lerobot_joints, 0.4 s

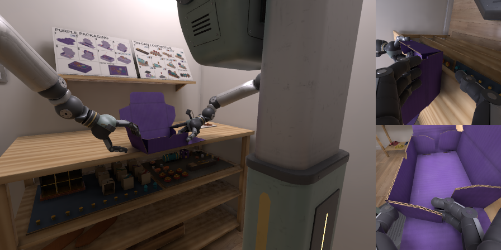R joints 41 43 -67 76 -49 32 107, 493 -91 829, -5 89 -46, 100 6 1, 51, tips 0 -73 138, 23 108 123, 0 -4 137, -23 -5 134. L joints 66 68 -107 105 -22 26 38, 422 185 868, 5 -80 -60, -4 60 -80, 58, tips 0 39 145, 23 -37 147, 0 -37 147, -23 -37 146. Torso joints 797. Base. Camera -278 398 1059, 80 -57 -18, -58 -82 1
{"right_j1.pos": 41.2, "right_j2.pos": 43.1, "right_j3.pos": -67.5, "right_j4.pos": 75.8, "right_j5.pos": -48.9, "right_j6.pos": 32.1, "right_j7.pos": 106.7, "right_grip.pos": 40, "right_thumb_x.pos": 0.0, "right_thumb_y.pos": -72.8, "right_thumb_z.pos": 138.1, "right_index_x.pos": 23.0, "right_index_y.pos": 108.3, "right_index_z.pos": 123.4, "right_middle_x.pos": 0.0, "right_middle_y.pos": -4.2, "right_middle_z.pos": 137.4, "right_ring_x.pos": -23.0, "right_ring_y.pos": -4.6, "right_ring_z.pos": 134.3, "left_j1.pos": 66.1, "left_j2.pos": 68.5, "left_j3.pos": -107.2, "left_j4.pos": 105.3, "left_j5.pos": -22.1, "left_j6.pos": 25.6, "left_j7.pos": 38.0, "left_grip.pos": 46, "left_thumb_x.pos": 0.0, "left_thumb_y.pos": 38.7, "left_thumb_z.pos": 144.9, "left_index_x.pos": 23.0, "left_index_y.pos": -36.9, "left_index_z.pos": 146.7, "left_middle_x.pos": 0.0, "left_middle_y.pos": -37.4, "left_middle_z.pos": 146.9, "left_ring_x.pos": -23.0, "left_ring_y.pos": -37.4, "left_ring_z.pos": 145.9, "t1.pos": 796.9, "forward.pos": 0.0, "left.pos": 0.0, "turn_left.pos": 0.0}

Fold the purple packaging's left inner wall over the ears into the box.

{"right_j1.pos": 40.8, "right_j2.pos": 42.5, "right_j3.pos": -68.1, "right_j4.pos": 74.6, "right_j5.pos": -48.7, "right_j6.pos": 32.4, "right_j7.pos": 105.8, "right_grip.pos": 44, "right_thumb_x.pos": 0.0, "right_thumb_y.pos": -78.2, "right_thumb_z.pos": 137.2, "right_index_x.pos": 23.0, "right_index_y.pos": 107.3, "right_index_z.pos": 124.5, "right_middle_x.pos": 0.0, "right_middle_y.pos": -3.7, "right_middle_z.pos": 137.7, "right_ring_x.pos": -23.0, "right_ring_y.pos": -7.9, "right_ring_z.pos": 135.5, "left_j1.pos": 66.2, "left_j2.pos": 68.5, "left_j3.pos": -107.2, "left_j4.pos": 105.4, "left_j5.pos": -22.2, "left_j6.pos": 25.6, "left_j7.pos": 38.0, "left_grip.pos": 47, "left_thumb_x.pos": 0.0, "left_thumb_y.pos": 39.1, "left_thumb_z.pos": 144.4, "left_index_x.pos": 23.0, "left_index_y.pos": -37.5, "left_index_z.pos": 146.7, "left_middle_x.pos": 0.0, "left_middle_y.pos": -38.2, "left_middle_z.pos": 147.1, "left_ring_x.pos": -23.0, "left_ring_y.pos": -39.4, "left_ring_z.pos": 146.9, "t1.pos": 796.1, "forward.pos": 0.2, "left.pos": 0.1, "turn_left.pos": 0.0}
